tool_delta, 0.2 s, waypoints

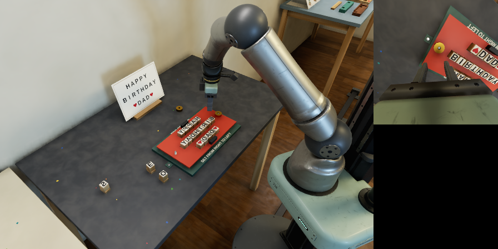R 95 719 909, 0 100 0, -7 0 -100, 42. Base. Camera 786, 0 68 74, 100 0 0

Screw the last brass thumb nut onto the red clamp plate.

R479491500500500452500 B500500500
